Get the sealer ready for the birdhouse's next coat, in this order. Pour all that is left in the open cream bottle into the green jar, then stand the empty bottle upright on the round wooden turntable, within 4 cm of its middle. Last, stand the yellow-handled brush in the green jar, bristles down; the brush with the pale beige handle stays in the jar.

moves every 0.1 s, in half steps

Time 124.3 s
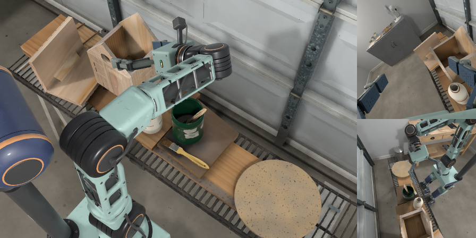C559 R467717427427546550566534567138e460664330

hold
hold
R498500499503498499500
R495500498504496500500
R489502495507494499500
R484502491510490498500
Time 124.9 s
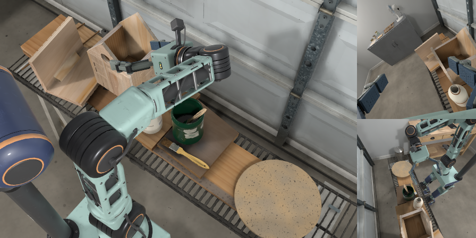C559 R465717427425545549564530570138e460664330

R481502489515486496500
R477502488517484497500
R473500486519484496500
R471500483524482495500
R468502479528480497500
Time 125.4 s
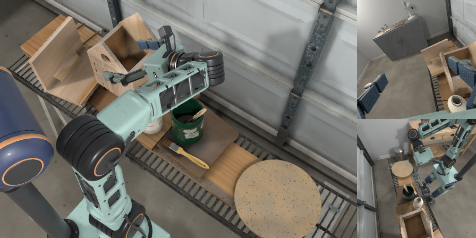C559 R459717423420540545555515582138e459664329

R466500478530478496500e504500491
R462500477533476495500e507500490
R459500473537474496500e503500493
R460498471540476498500e501500492
R459494469545476498500e502500490
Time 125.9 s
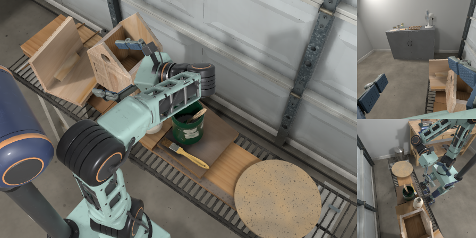C559 R448717416412528538533480592138e459664326

R458494466548476500500e504500491
R454496471551478498500e504502486
R449504497543490493500e503502473
R454512534520508485500e503504460
R463514560504524482500e504504451
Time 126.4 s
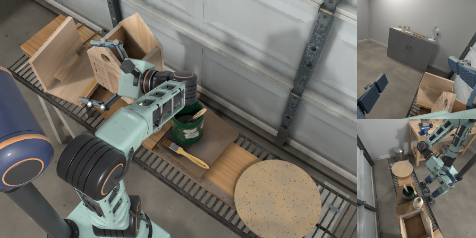C559 R435718416411522540524449582138e460664320

R474508569498532486500e507506449
R480500565497534488500e513508447
R486492562495538491500e516512444
R490484557498540495500e521514442
R495478550499540497500e529516445
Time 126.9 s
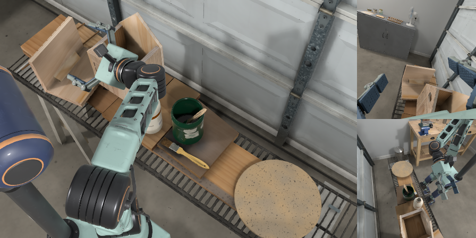C559 R431717431427530562542448574138e464666307

R500472544499540502500e534518447
R507468534499542506500e537520451
R513464525500542509500e540522454
R518462519501540512500e544522460
R524464511501540513500e548524466
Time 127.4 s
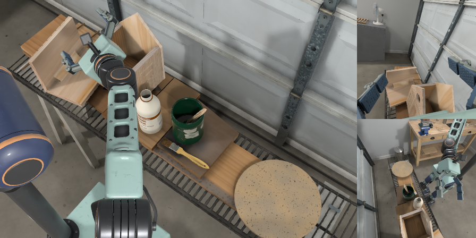C559 R433708440455526585571453552138e474671296

R527468503500538515500e550524472
R531468494501536518500e552526477
R533472489501534518500e552526481
R538476484500534520500e554526487
R539484480498534519500e552526492
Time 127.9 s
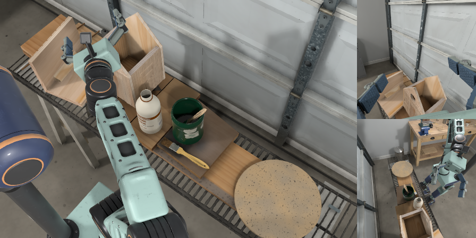C559 R442701438481521596591468525138e488678290

R541484477500532520500e548526495
R541490472498528519500e547526497
R543494471499526517500e546524501
R541498472499526517500e543522506
R539500471497524516500e540522509
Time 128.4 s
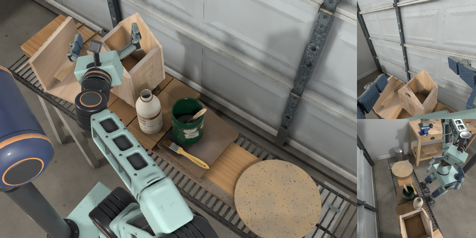C559 R452699430502521598599485501138e501685290

R536502472498522514500e535520509
R535504474499520513500e531518509
R531504474497518512500e526516510
R528504477498516510500e524514511
R522506479499514508500e520512509
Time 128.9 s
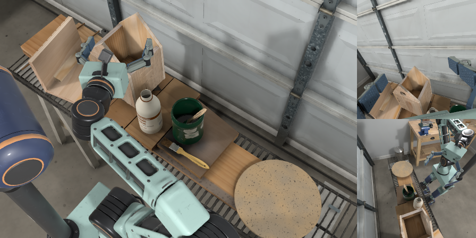C559 R460700424514524596599496486138e510691292

R519506482499512506500e516510507
R517504486498510505500e512506507
R512502492498506504500e508504506
R506502496498504504500e505502502
R503502497499502502500
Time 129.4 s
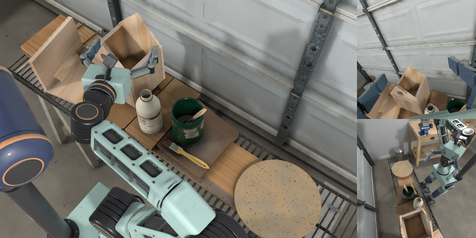C559 R464701420520526594598500479138e513693293

hold
hold
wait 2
R500504500
R500512500e500510500
R500520500e501522503
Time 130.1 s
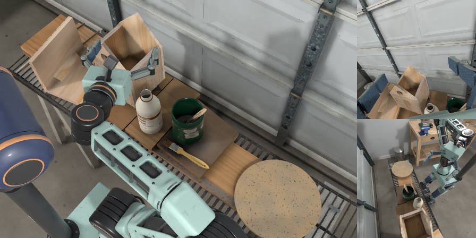C559 R464703420520526594598500479138e513693293

R500526500e501530503
R500530500e500534500
R500540500e498540499
R500546500e498544499
R500552500e499544497
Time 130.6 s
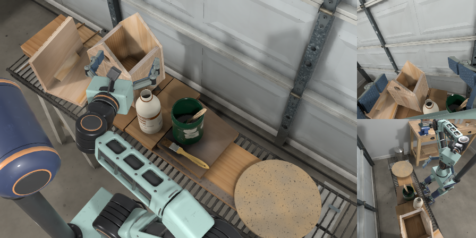C559 R464714420520526594598500479138e513703293

R500552500e499542497
R500544500e500540500
R500542500e500540500
R500540500e500540500
R500538500e500540500
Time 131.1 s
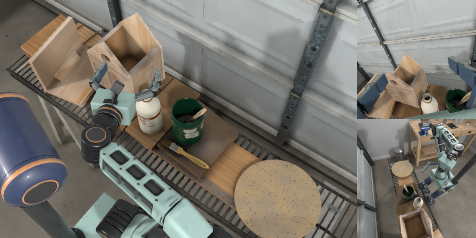C559 R464726420520526594598500479138e513714293

R500540500e500540500
R500538500e500540500
R500540500e500540500
R500540500e500540500
R500540500e500540500
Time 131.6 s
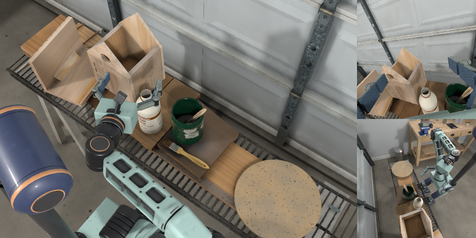C559 R464737420520526594598500479138e513725293

R500540500e501542503
R500542500e500542500
R500542500e500542500
R500540500e500542500
R500540500e500540500
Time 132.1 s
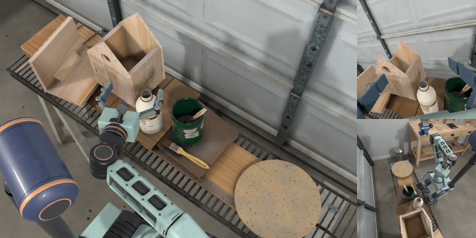C559 R464748420520526594598500479138e513737293

R500542500e500540500
R500540500e500540500
R500538500e500542500
R500540500e500542500
R500544500e500542500
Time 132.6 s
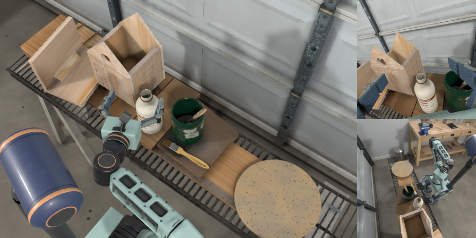C559 R464759420520526594598500479138e513748293

R500544500e500542500
R500540500e500540500
R500540500e500540500
R500540500e500540500
R500540500e500540500
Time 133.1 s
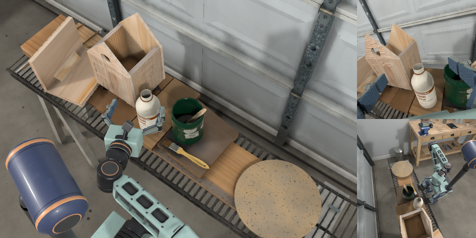C559 R464770420520526594598500479138e513759293

R500540500e500540500
R500540500e500542500
R500540500e500542500
R500540500e500540500
R500538500e501540503
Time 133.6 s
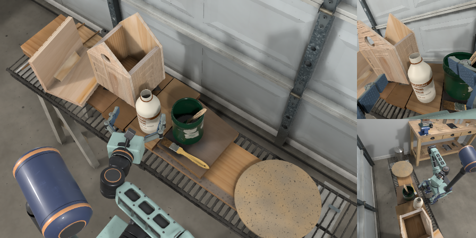C559 R464781420520526594598500479138e513770293

R500532500e501540503
R500524500e501534503
R500516500e499522502
R500508500e500510500
hold
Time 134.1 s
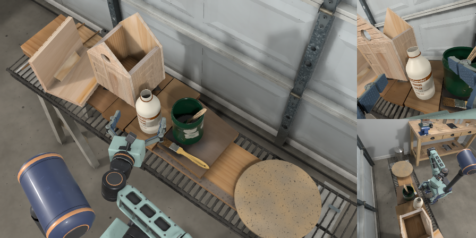C559 R464786420520526594598500479138e513777293

hold
R501504503500500500466
R501520518500502500500
R504538535500506500500
R505550548500506500500e468458527
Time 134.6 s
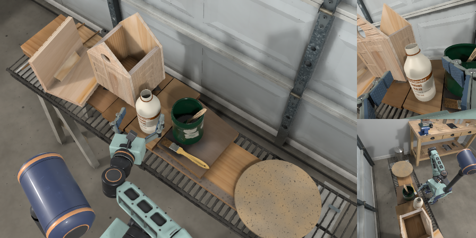C559 R465791425523526594597500476111e510774295

R507556553500506500500e466456537
R510554552e466460537
R511550549e469468535
R510536537500500500500e478476530
R507526529e485484524
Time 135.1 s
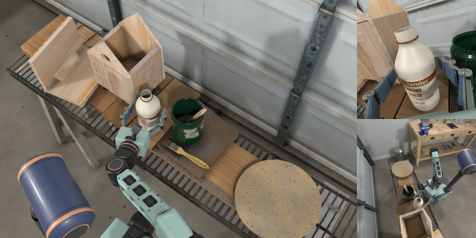C559 R468803438525526593596500474104e502764304

R504514515
R500506504
hold
hold
R500500500500500500472
hold
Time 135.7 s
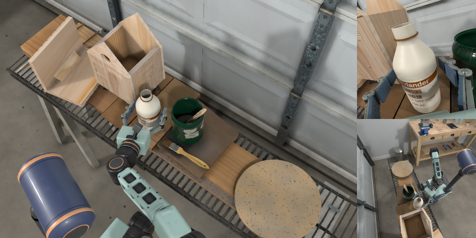C559 R468805439525526593597500474104e501763306

hold
hold
hold
hold
R501496498500500500493
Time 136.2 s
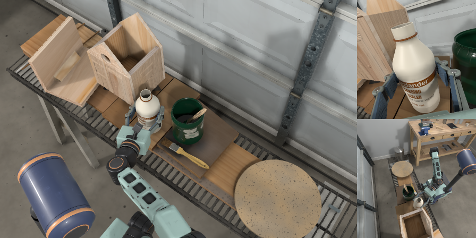C559 R468805439525526593597500474080e501763306

R499478493500500500504
R497456488499500502500
R498450484501500513500
R503456484500500524500e533528480
R505470485501500531500e538532484
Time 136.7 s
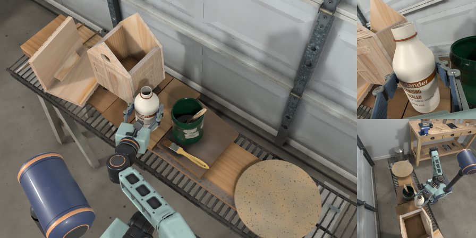C559 R468795436523529593596509474080e505767301

R505484489501500533500
R507490490500500535500
R509492491500500535500
R507492490500500535500
R506492492500500535500e531532494
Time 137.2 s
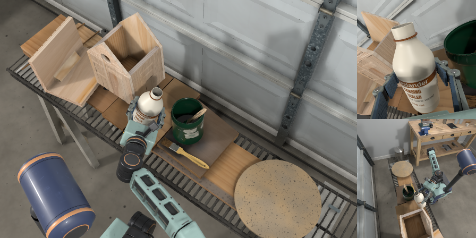C559 R469793433513534593589536474080e513775297

R507494490500500535500e533534495
R507494490500500535500e529534493
R507492490500500535500e526532492
R506492492500500535500e525532493
R506494492500500530500
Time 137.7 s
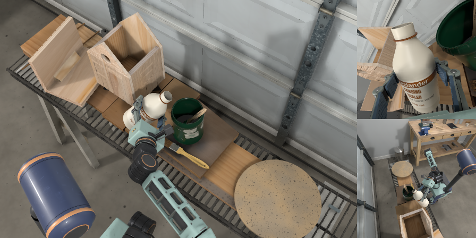C559 R471791431501537593573564474080e521784296

R505496493500500524500
R503496497501500513500
hold
hold
hold
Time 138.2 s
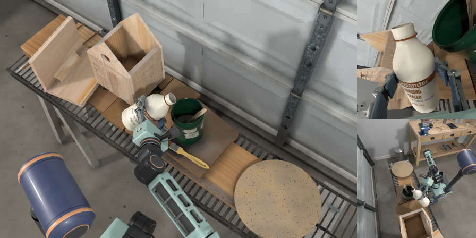C559 R472790430496537593563574474080e523788295

R496496500500500511500
R494492499500500524500
R496490500501500533500
R499488502501500538500e521526503
R502486501501500538500e524530504
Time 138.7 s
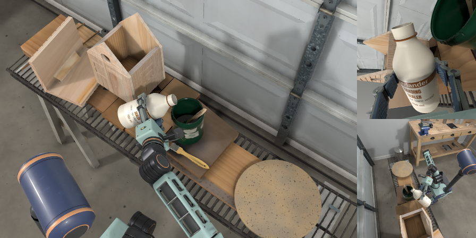C559 R471788430488535593545586474080e526791295

R504488500501500538500
R503488499502498536500
R503488499501498533500
R503490499501500531500
R503490499501500527500
